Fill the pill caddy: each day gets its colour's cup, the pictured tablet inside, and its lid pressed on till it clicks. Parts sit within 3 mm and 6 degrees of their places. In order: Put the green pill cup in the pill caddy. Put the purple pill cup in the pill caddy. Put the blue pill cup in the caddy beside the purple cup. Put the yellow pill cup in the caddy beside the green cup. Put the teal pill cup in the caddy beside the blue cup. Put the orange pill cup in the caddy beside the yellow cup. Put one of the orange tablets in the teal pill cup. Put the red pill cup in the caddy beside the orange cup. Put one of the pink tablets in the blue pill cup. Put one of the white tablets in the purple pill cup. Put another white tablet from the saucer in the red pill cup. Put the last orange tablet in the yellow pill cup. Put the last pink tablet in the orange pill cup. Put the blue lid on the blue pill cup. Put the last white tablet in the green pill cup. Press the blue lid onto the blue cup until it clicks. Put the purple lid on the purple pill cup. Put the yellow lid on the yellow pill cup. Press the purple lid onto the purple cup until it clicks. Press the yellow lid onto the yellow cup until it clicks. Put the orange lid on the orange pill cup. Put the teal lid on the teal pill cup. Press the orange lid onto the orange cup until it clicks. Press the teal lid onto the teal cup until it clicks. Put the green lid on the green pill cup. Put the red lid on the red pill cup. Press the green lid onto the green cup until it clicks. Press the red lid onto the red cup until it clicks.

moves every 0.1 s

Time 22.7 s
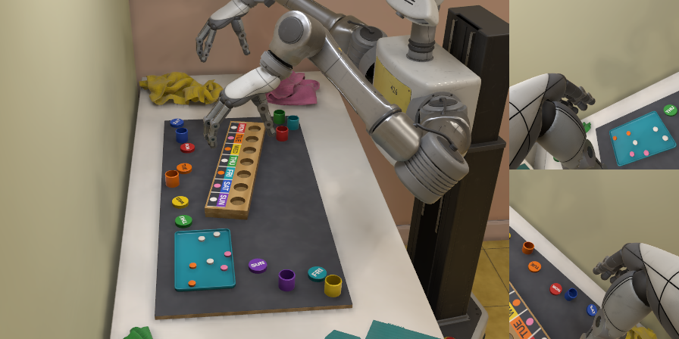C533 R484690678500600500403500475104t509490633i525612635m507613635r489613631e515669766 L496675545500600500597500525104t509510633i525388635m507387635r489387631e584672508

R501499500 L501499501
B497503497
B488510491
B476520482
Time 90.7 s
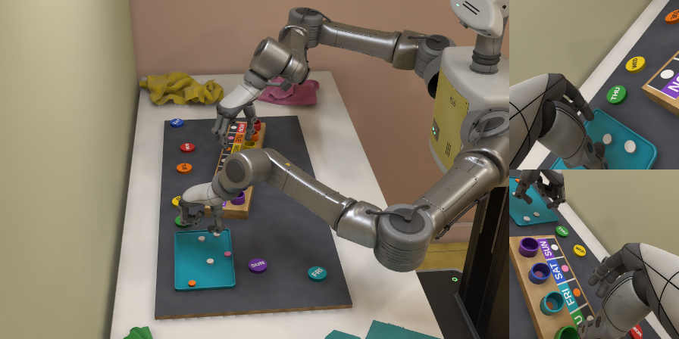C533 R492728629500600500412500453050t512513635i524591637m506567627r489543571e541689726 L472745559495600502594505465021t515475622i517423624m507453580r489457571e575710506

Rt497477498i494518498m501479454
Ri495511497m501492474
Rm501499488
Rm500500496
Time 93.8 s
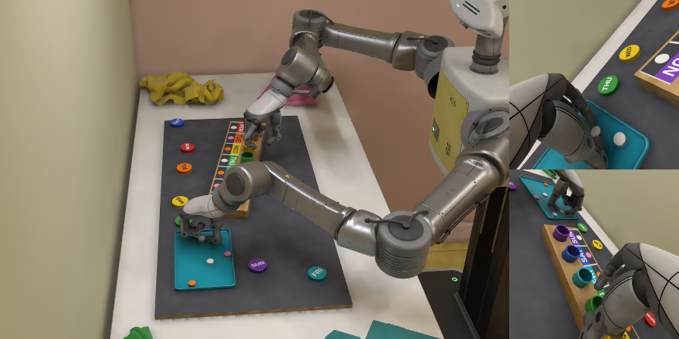C533 R509735633495600497416494445020t515525622i517576623m506547580r489543572e545695737 L473754559495600502594505465008t517467622i518432624m507453580r489457571e576715507

Lt501495500i500505500
R501499500 L500502500i500505500
Lt500499500i500502500e499499501
R501499501 Lt500498499i500502499m500500499r500500499
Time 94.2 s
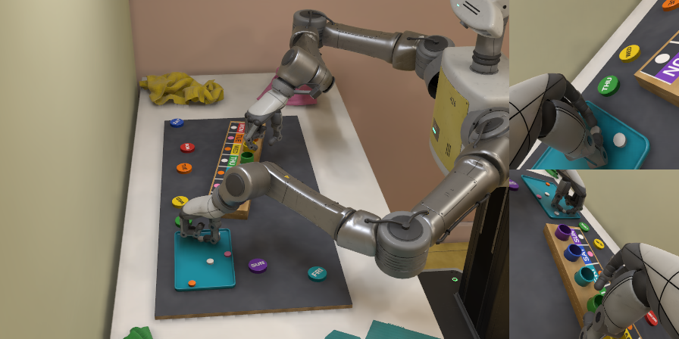C533 R509736633496600497416495445020t515525622i517577623m506547580r489543572e545695737 L472754559495600502594506465003t517463622i519436624m507453580r489457571e576715507

Lt500497499i500503498m500500496r500500497
L502501500t500496499
L502500500m500500497r500500497
L501497500t500497500m500500497r500500497
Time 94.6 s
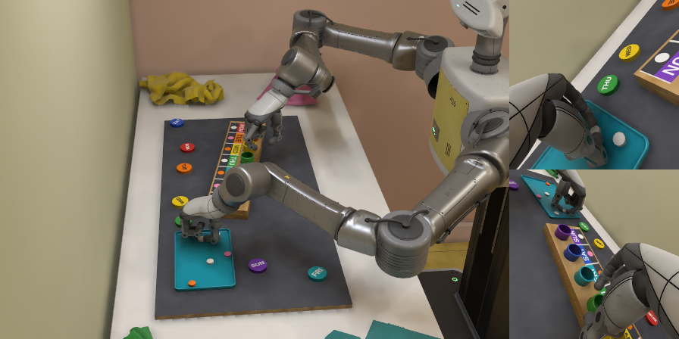C533 R509736633496600497416495445020t515525622i517577623m506547580r489543572e545695737 L472754559495600502594505465002t518462621i519436623m507453576r489457568e576714506

L501492500
L502486502i500503500m500500497r500499498
L506481509t500498499i500502500
L511478516i500503499m500500499
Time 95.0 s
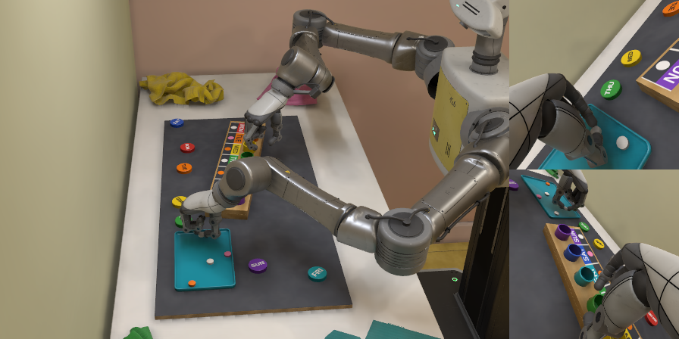C533 R509736633496600497416495445020t515525622i517577623m506547580r489543572e545695737 L473750560495600502594505465002t518463622i519436624m507453573r489456565e576712506

L518480526t500497499
L523483533500501500500m500500501
L524485537
L524486537500501500500
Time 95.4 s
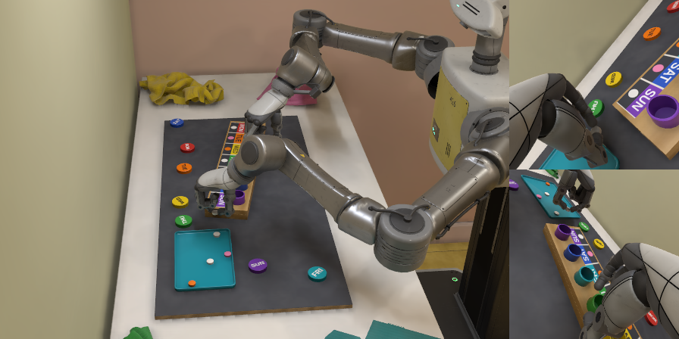C533 R509736633496600497416495445020t515525622i517577623m506547580r489543572e545695737 L481742573495600502593506464002t518463622i519436624m507453573r489456565e575710506

L525488537
L524491536t500496499i501504499
L520497530500501499500t500496499m500500499r500499499
L515503522t500496499e494501506
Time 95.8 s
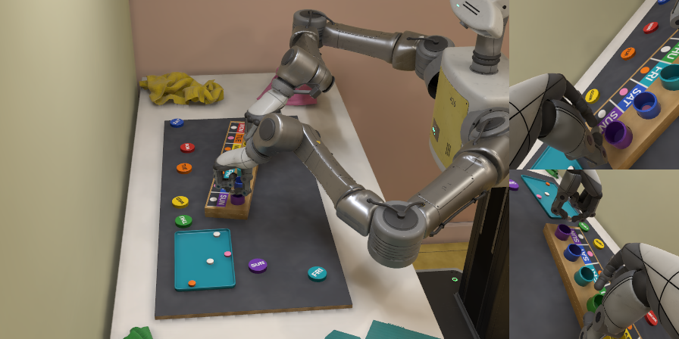C533 R509736633496600497416495445020t515525622i517577623m506547580r489543572e545695737 L491739587495600502593506464002t518462622i519436624m507453573r489455565e572711509

L508506511t500496499
L503507504t500497499
hold
L501501500m500500501r500501501
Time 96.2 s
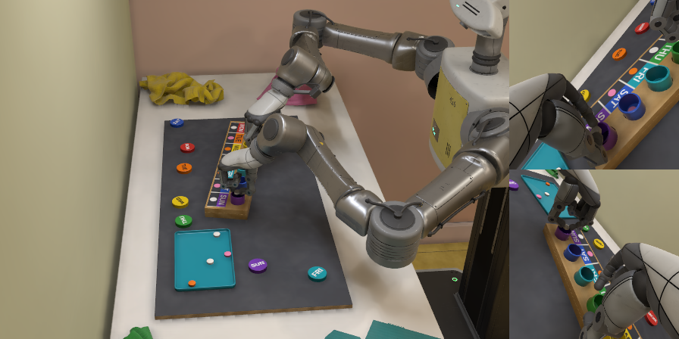C533 R509736633496600497416495445020t515525622i517577623m506547580r489543572e545695737 L493742590495600502593505463002t518462622i519436624m507453572r489455564e572711510

hold
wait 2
Rt501508502i499511504m500500506r500500501
Rt505533503i501535504m499511534r500499517
Rt510559494i505559494m497558555r497528551
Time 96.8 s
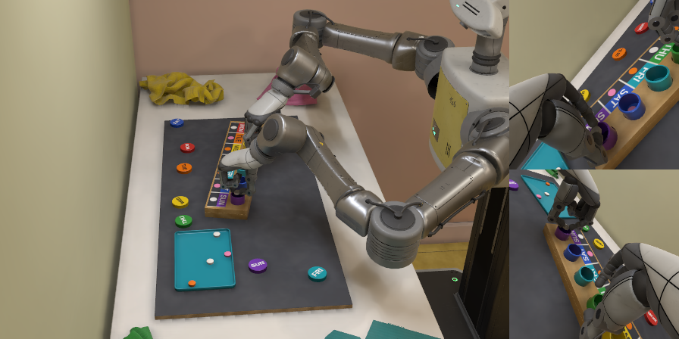C533 R509736633496600497416495445017t517536625i516591628m506547592r489542576e545695737 L493742590495600502593505463002t518462622i519436624m507453573r489456565e572711510

Rt512564481i510558482m498605530r493583550
Rt510546477i509536482m500603492r493605516
Ri507514489m501560474r496578485
Rt502509492i504507493m501512491
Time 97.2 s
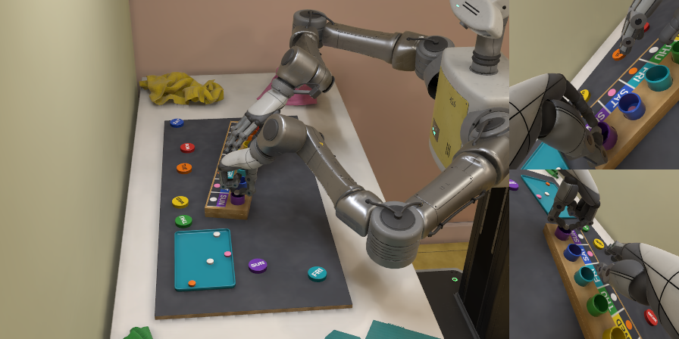C533 R509736633496600497416495445038t529600606i527649610m505661615r482644617e545695737 L493742589495600502593505463002t518462622i519436624m507453573r489456565e572711510

Rt500501498i502501500m500491507r499509492
Rt499496501i502488511m500443523r501476515
Rt498490501i502479517m500397496r505417513
Rt498485499i502476516m501401452r508393471
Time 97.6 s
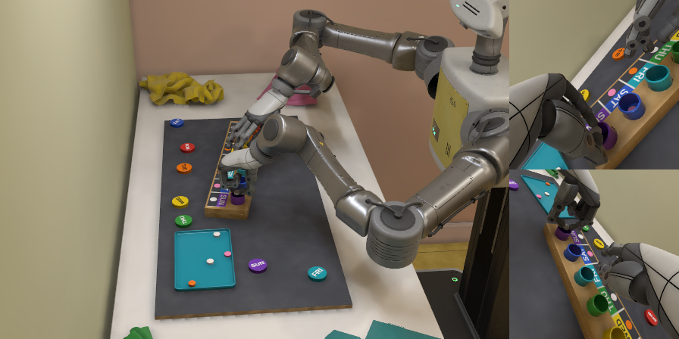C533 R509736633496600497416495445004t529598604i530639619m503598636r483616629e545695737 L493742589495600502593505463002t518462622i519436624m507453573r489456565e572711510

Rt498489499i502484510m502444438r506425439
Rt499493500m501487461r503475443
Rt499496501i500493504
Rt500498500
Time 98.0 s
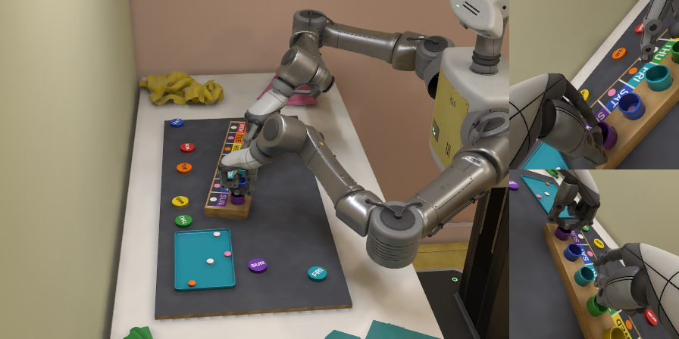C533 R509736633496600497416495445000t527587603i532623629m506542576r489541565e545695737 L493742590495600502593505463002t518462622i519436624m507453573r489456565e572711510

R501500500r500500498 Lt500498500i500503499
R500505499504500494500t500498501m500500497 L501500501t500499500i500501500
R499511499508500488500t500499500 Lt500501500i500499500
R499514498508500488500
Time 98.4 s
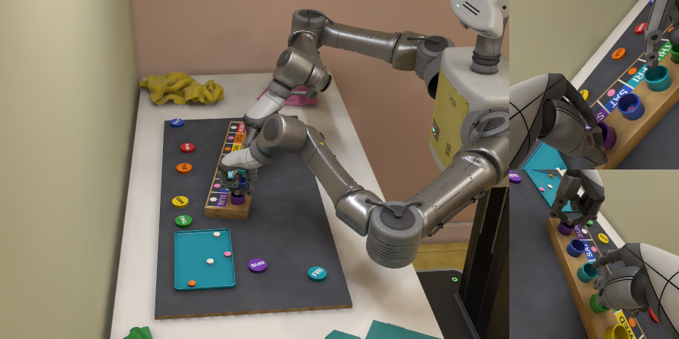C533 R509738633504600503416505445000t527586603i531619631m505543575r489541563e544693734 L493742590495600502593505463003t517463622i519435624m507453573r489456565e572711510

R500516499506500492500 Lt500501500i500499500
R501514500m500500497 L501499501t500501500i500499500
R501510501 Lt500503500i500497500
R501505501 Lt499507500i499494500m500500502r500500502
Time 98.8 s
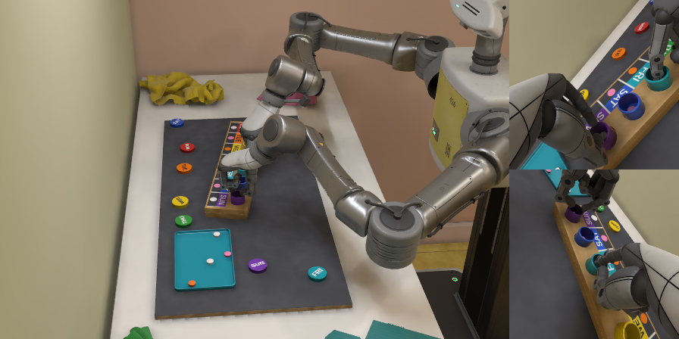C533 R509744633512599508417514446000t527586602i531619631m505543574r489541563e542694731 L493742590495600502593505463005t517464622i519434624m507453573r489456565e572712510

R500502500m501500497 Lt499509500i499491500m500500504r500501504
R499500500 L501495500t499508500i499492499m499500505r500501505
R497500500 L501492499t499505500i499495499m499500504
L500492490r500500502
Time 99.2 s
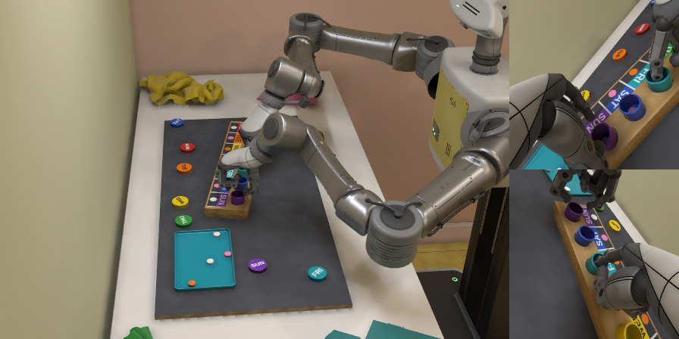C533 R508745633511599508417514446000t527586602i531619631m506543573r489541563e542695731 L493741589495600502593505463019t516474622i518424624m507453578r489457570e572711510

R499498501i499500499m500500497 L500495478m500500502
R500493500 L500492463r500500501
R501487500i499499500 L500487453
R503479500499500501500 L500483447
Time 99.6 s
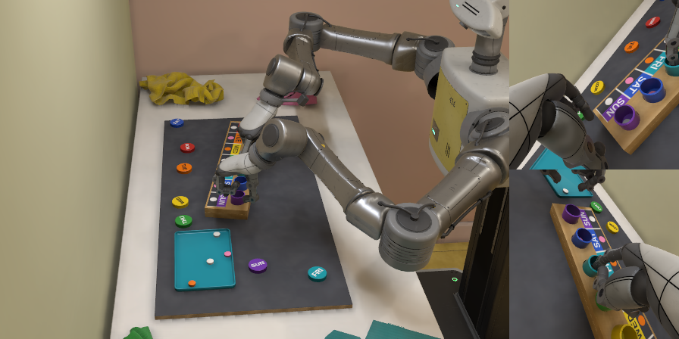C533 R507742633511599508417514446000t527586602i531619630m506543571r489541563e542694731 L492737575495600502593505463020t516475622i517423623m507453580r489457571e579707503

R504476499497500504500i501500501m500500498e502488502 L501482447
R503482488495500507500 L500481448
R502492474494500509500 L500481448
R500500466496500507500 L499482447
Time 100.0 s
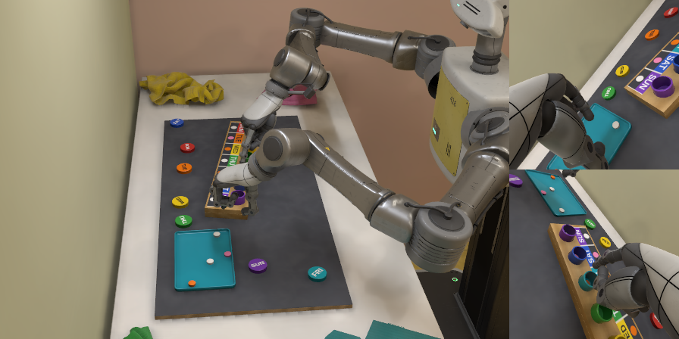C533 R508735627503600502416503445000t527586602i531619631m505543571r489541563e542692729 L492730553495600502593505463020t516475622i517423623m507453580r489457571e590701495

R499501467 L499481447
R499499479 L499481448
L500481451500499501500e513486494
L500484460e509490496
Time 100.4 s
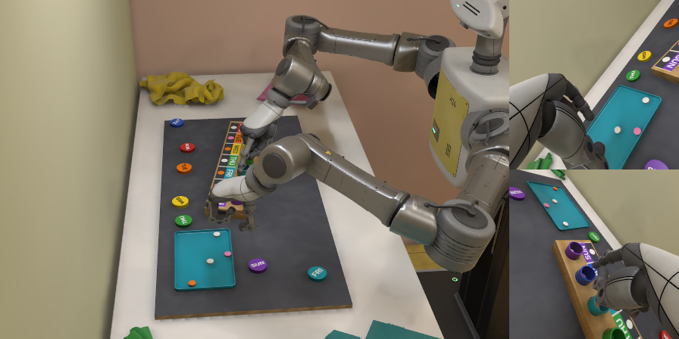C533 R507736617500600501416500445000t527586602i532619631m505544571r489541563e539693721 L491723531495600503593506464020t516475622i517423623m507453580r489457571e597695491

L501487471
L501494485
hold
hold
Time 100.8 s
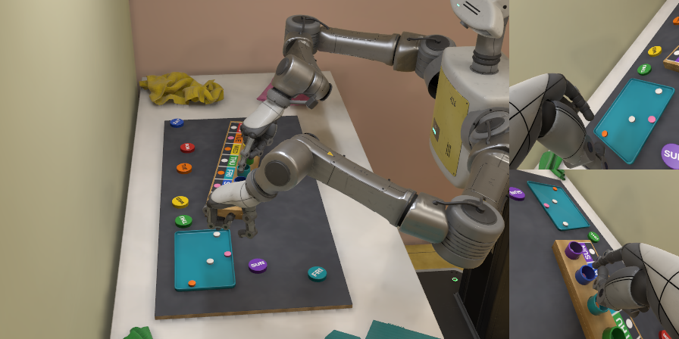C533 R507736618500600501416500445000t527586602i532619631m505543571r489541563e539693721 L491720523494600503593506464020t516475622i517423623m507453580r489457571e599694490

R501499501
hold
L501499501
R500502500501500498500
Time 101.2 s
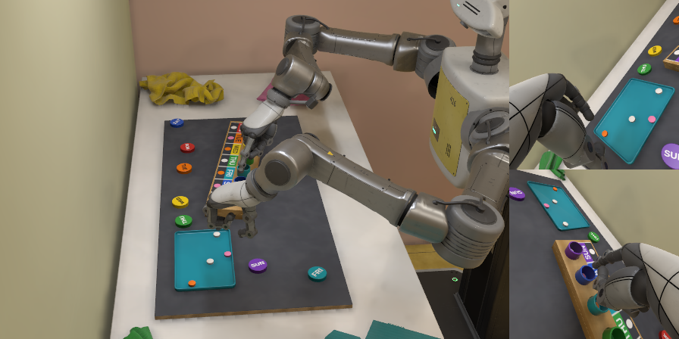C533 R507736618500600501416500445000t527586602i532619631m505543571r489541563e539693721 L491720523494600502593506464020t516475622i517423623m507453580r489457571e599694490

R499508500504500494500
R499513499505500491500
R498516499505500492500
R499515500503500495500
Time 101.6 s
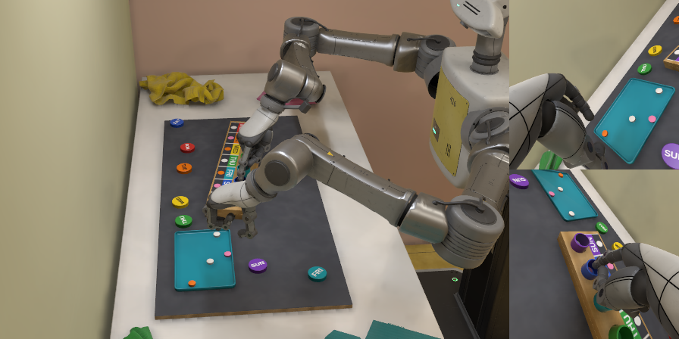C533 R507741617510599507417512445000t527586602i532619631m505543571r489541563e538693717 L491720523494600502593506464020t516475622i517423623m507453580r489457571e599694490

R500511501
R501507501
R501504501
R501501502
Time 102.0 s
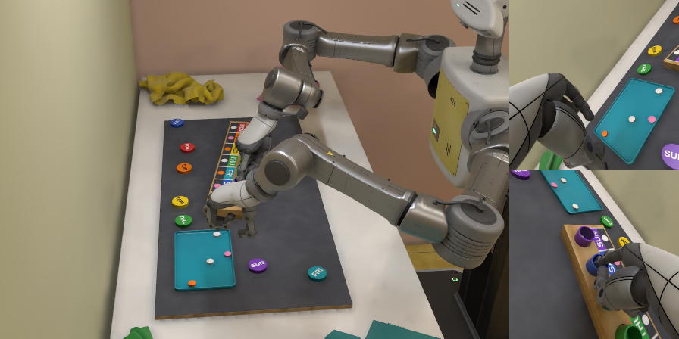C533 R506744617512599508417514446000t527586602i532619631m505543571r489541563e537695716 L491720523494600502593506464020t516475622i517423623m507453580r489457571e599694490

R502500503
R502500504
Ri499499499
R501496502
